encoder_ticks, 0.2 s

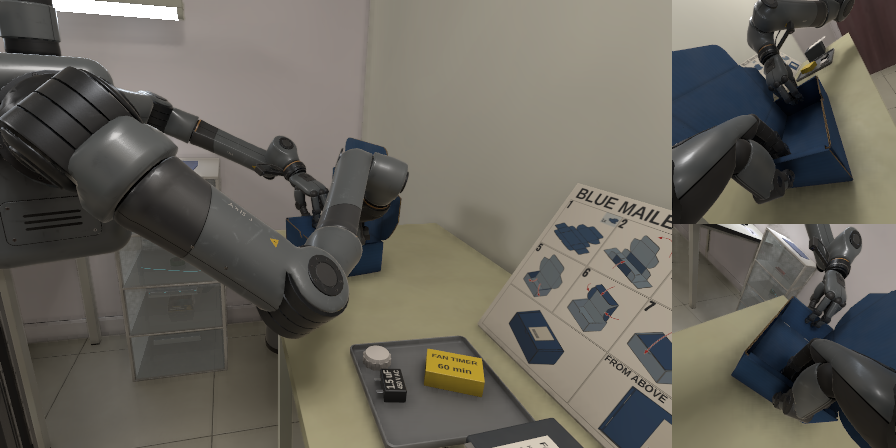R joints 40 28 -34 96 66 -82 -31, 564 -28 47, -1 -7 -100, 15 99 -7, 5, tips 17 35 123, 24 56 125, 6 57 122, -14 42 56. L joints 57 70 -78 78 -33 47 93, 591 194 56, 6 -21 -97, -29 93 -22, 13, tips 16 -34 121, 25 -59 125, 6 -67 125, -13 -42 58. Torso joints 623. Base. Camera 74 -711 407, 52 79 -32, 84 -53 4
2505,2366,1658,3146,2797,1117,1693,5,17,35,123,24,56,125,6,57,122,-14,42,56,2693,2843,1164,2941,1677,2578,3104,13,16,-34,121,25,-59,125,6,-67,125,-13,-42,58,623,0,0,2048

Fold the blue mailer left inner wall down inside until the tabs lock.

2502,2367,1656,3143,2794,1117,1693,0,20,47,119,23,44,121,6,51,119,-13,42,57,2683,2845,1173,2941,1685,2569,3092,0,22,-56,113,23,-39,116,6,-46,116,-13,-42,57,622,0,0,2048
